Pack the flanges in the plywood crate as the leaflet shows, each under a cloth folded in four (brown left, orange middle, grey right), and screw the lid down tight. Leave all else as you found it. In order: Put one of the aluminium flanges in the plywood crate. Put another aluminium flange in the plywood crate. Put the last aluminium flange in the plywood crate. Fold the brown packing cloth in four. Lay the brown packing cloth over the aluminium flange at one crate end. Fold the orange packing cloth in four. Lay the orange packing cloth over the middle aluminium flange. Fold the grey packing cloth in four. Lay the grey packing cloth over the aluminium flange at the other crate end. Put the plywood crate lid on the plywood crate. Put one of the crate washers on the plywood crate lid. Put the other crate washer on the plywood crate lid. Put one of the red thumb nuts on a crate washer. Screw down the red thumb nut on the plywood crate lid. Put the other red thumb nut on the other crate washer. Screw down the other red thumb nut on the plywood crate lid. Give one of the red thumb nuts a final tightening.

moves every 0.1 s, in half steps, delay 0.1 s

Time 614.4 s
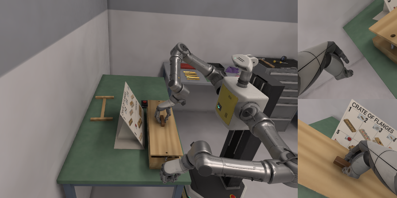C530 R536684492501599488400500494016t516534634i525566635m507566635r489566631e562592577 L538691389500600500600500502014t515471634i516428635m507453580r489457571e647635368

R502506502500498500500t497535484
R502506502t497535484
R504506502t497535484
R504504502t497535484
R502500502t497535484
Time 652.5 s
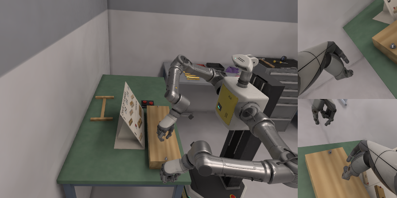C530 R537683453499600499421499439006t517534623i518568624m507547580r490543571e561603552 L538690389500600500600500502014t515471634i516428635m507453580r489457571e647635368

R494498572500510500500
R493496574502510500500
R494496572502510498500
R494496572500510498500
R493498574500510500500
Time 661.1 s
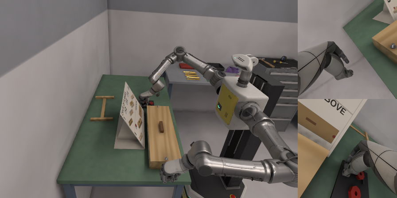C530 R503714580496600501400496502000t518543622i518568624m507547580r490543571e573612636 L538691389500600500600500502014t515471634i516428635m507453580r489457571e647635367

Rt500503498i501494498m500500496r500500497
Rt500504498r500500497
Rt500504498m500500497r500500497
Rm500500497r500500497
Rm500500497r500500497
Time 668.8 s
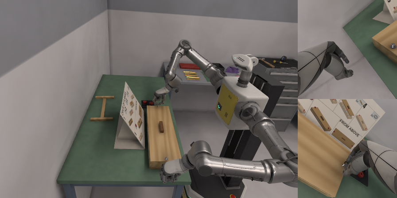C530 R533694561498600499401498489000t518543622i518567624m507548573r489545564e580599636 L538691389500600500600500502014t515471634i516428635m507453580r489457571e647635367

R504502502
R504502500
R502502500
R502504502
hold
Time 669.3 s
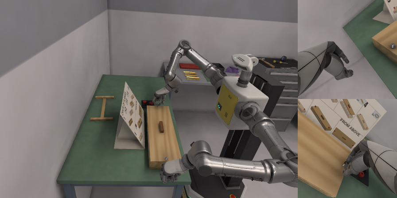C530 R534695561498600500401498489000t518543622i518567624m507548573r489545564e580599636 L538691389500600500600500502014t515471634i516428635m507453580r489457571e647635368

R500504502t500502500i501497498m500500501r500499501
R500504502
R502498502i501496498
R502498502t500503499m500500499
Rt500504499r500501499
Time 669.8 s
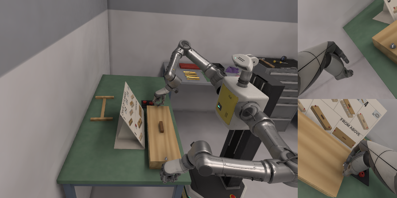C530 R534696561498600500401498489000t518542623i519566623m507548574r489544565e580599636 L538691389500600500600500502014t515471634i516428635m507453580r489457571e647635368

Ri500497499
hold
hold
hold
Rt500503499i500497499
hold
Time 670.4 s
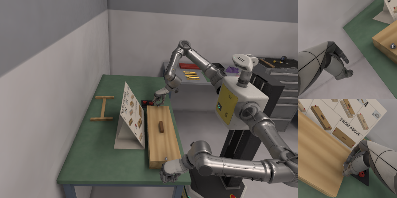C530 R534696561498600500401498489000t518542623i518566623m507548572r489545564e580599636 L538691389500600500600500502014t515471634i516428635m507453580r489457571e647635367

R502500502t501503498m500500501r500499501
hold
R502502502
hold
R502502502
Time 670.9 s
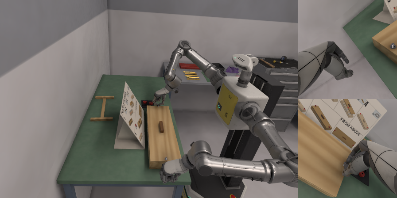C530 R534696561498600500401498489000t518542622i518566624m507547573r489544565e580599636 L538691389500600500600500502014t515471634i516428635m507453580r489457571e647635368

hold
R502502502
hold
hold
hold
hold
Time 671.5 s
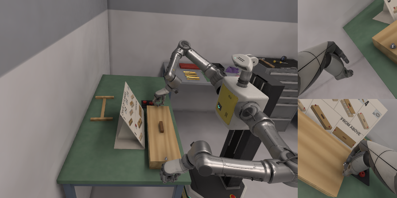C530 R534696561498600500401498489000t518542622i518566624m507547573r489544565e579600636 L538691389500600500600500502014t515471634i516428635m507453580r489457571e647635368

Rt500502499i500498499
Rt500501500i500499500
Rt500499500i500501500
hold
Rt500498500i500502500
Rt499494500i499504500m500500502r500500502
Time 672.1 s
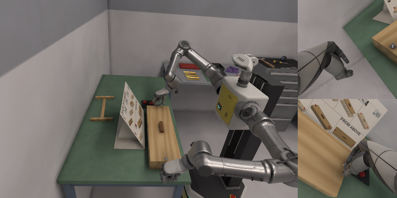C530 R534696561498600500401498489000t518541622i518567624m507548573r489544565e579600636 L538691389500600500600500502014t515471634i516428635m507453580r489457571e647635367

Rt498491500i499504500m500500504r500499504
Rt499493500m500500505r500499505
Ri500499500m500500504
Rr500500502
Rm500500502r500500501
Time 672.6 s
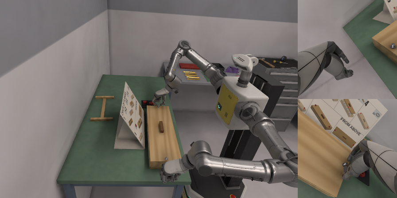C530 R534696561498600500401498489009t517533622i518570624m507547579r489543570e579600636 L538691389500600500600500502014t515471634i516428635m507453580r489457571e647635367

Rr500500501
Ri500499500
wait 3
R502494502
R502488502
R502480502
R502474504
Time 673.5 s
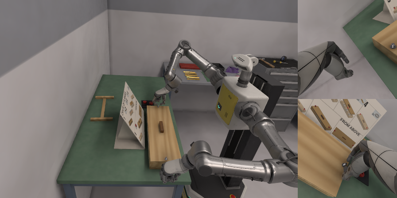C530 R534694561498600500401498489009t517533622i518569624m507547580r489543571e580599636 L538691389500600500600500502014t515471634i516428635m507453580r489457571e647635367

R499474510500504500500
R497478516500508500500
R497480522500512500500
R494482526500516500500
R496486526500516498500
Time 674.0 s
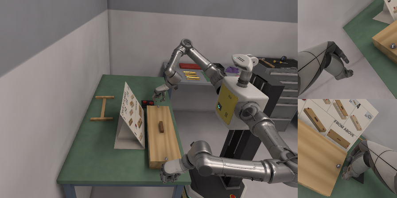C530 R533689565498600500400498498009t517533622i518569624m507547580r489543571e584597639 L538691389500600500600500502014t515471634i516428635m507453580r489457571e647635367

R496488526502514498500
R497490522502512498500
R497492516500508500500
hold
hold
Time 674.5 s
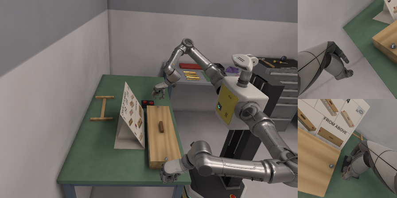C530 R532686570499600500400499507009t517533622i518569624m507547580r489543571e586596641 L538691389500600500600500502014t515471634i516428635m507453580r489457571e647635367

hold
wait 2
Rt499497503i499505504
Rt497485510i498518511
Rt494469512i497533511
Rt494465507i500535505
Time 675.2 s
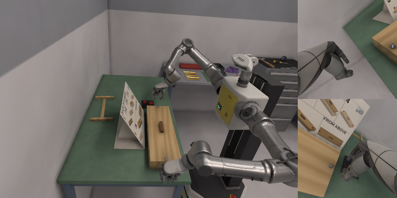C530 R532686569499600500400499507033t513518633i515589635m507547580r489543571e586596640 L538691389500600500600500502014t515471634i516428635m507453580r489457571e647635368

Rt495472501
Ri501510498
hold
hold
Rt500499500
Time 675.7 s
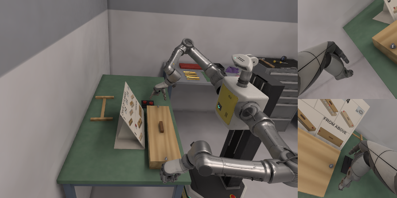C530 R532686569499600500400499507073t509491633i516612634m507547580r489543571e586596640 L538691389500600500600500502014t515471634i516428635m507453580r489457571e647635368

hold
hold
R500500508500502500500t500501500i500494501
R495500514500504500500t501505500i500491501
R491504519500508500500t501508501i500489501
R488506525500510500500t502510501i500490500
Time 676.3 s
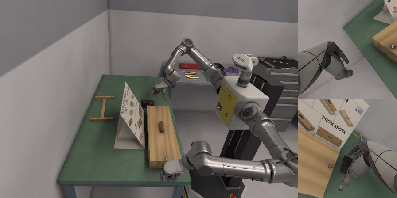C530 R531687571499600500400499509067t509492633i516605635m507547580r489543571e587597641 L538691389500600500600500502014t515471634i516428635m507453580r489457571e647635367

R486506531500510500500i500490500e504502504
R486506533500510500500i500489500
R486506531500512500500t501503498i500489500
R484506533500512500500t501506499i500489500
R484506533500512500500t501509500i500489500
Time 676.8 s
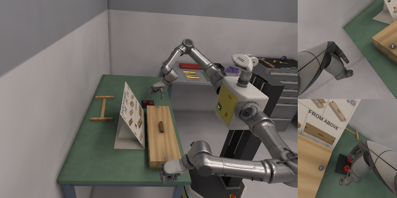C530 R526689579500600500402500519048t511503634i516588635m507547580r489543571e588598643 L538691389500600500600500502014t515471634i516428635m507453580r489457571e647635368

R486508531500510500500t502510500i500495500
R486510527500510500500t502511500i500496500
R489514523500510500500t502510500
R491520519t501505501i500499500
R493526516500504502500t499501500i500494499m500500499r500500499
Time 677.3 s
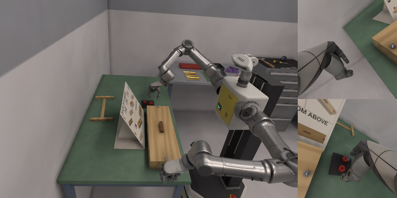C530 R522692586501600500404501528029t513518634i516579635m507547580r489543571e588601645 L538691389500600500600500502014t515471634i516428635m507453580r489457571e647635368

R495530514t500498500i500499500m499500500r500500501
R495532512500502500500t500502500r500500501
R495530510500502500500t500501500m500500501r500500501
R495528510500502500500t500507499i500495499m500500499r500500499e485508491
R498520508t500502500i499501500m501500500r500500499
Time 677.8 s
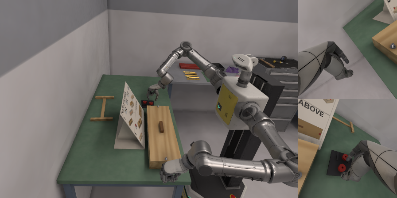C530 R520701589500600500405500530027t513519634i517578635m507547580r489543572e585604644 L538691389500600500600500502014t515471634i516428635m507453580r489457571e647635368

R500514506500502502500t500502500i500499500
Ri500503500m500500501
Rt500501500
hold
hold
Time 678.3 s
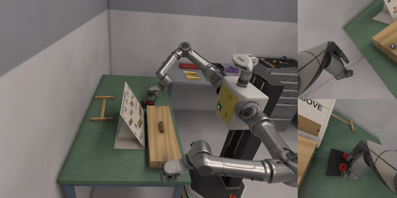C530 R520703590500600500405500531024t514522634i517578635m507547580r489543571e584605644 L538691389500600500600500502014t515471634i516428635m507453580r489457571e647635367

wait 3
R502502502
R502504502
R500506502
R500508502500502500500
R502510502
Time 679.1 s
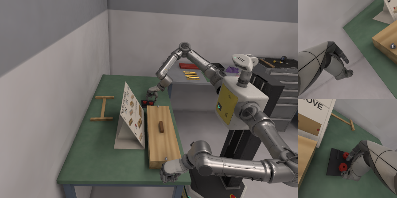C530 R520705590500600500405500532024t514522634i517578635m507547580r489543571e583605643 L538691389500600500600500502014t515471634i516428635m507453580r489457571e647635367

R502510500
R502510500
R500510502498502500500
R500510502
R502510502
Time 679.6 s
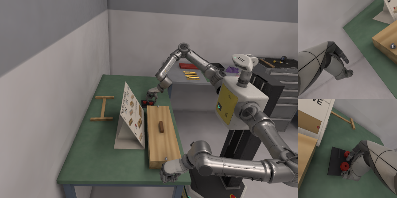C530 R520708590500600499405500533024t514522634i517578635m507547580r489543571e582607643 L538691389500600500600500502014t515471634i516428635m507453580r489457571e647635367

R502508502
R502508502
R502506502500502500500
hold
hold
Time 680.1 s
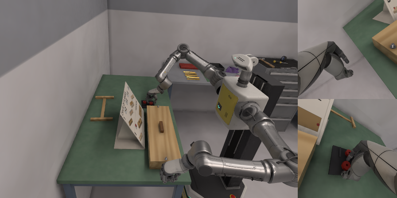C530 R520710590500600500406500533024t514523634i517578635m507547580r489543571e581608642 L538691389500600500600500502014t515471634i516428635m507453580r489457571e647635367

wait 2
Rt500502500
Rt501505500i500497500
hold
Rt501504500i500497500
Rt501503500i500497500
Rt501503500i500497500
Rt500503500i499497500
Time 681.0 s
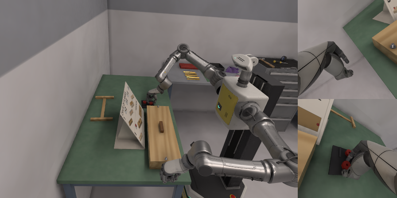C530 R520710590500600500406500533015t515529634i517574635m507547580r489543571e581608642 L538691389500600500600500502014t515471634i516428635m507453580r489457571e647635367

Rt500503500i499497500
Rt500499500i500496500
Rt500503499i501497499
Rt500509498i501492498m500500497r500501497
Rt501515496i501488497r500500497
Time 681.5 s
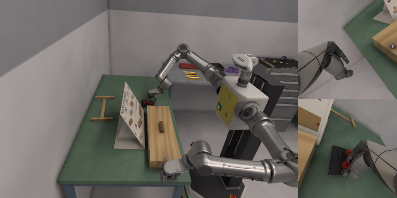C530 R520710590500600500406500533013t515530634i517572635m507547580r489544570e581608642 L538691389500600500600500502014t515471634i516428635m507453580r489457571e647635367

Rt501514496m500500496r500500497
Rt501514497i502487497m500500497r500500497
Rt500513497m500500497r500500497
Rt500512497m500500497r500500497
Rt501513496m500500497r500501497
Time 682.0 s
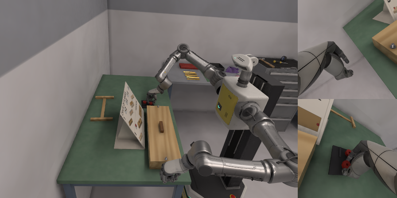C530 R520710590500600500406500533012t515532634i517572635m507547574r489544565e581608642 L538691389500600500600500502014t515471634i516428635m507453580r489457571e647635367

Rt501513496m500500497r500501497
Rt501513496m500500497r500501497
Rt500513497m500500497
Rt500513497m500500497r500501498
Rt500513497m500501498
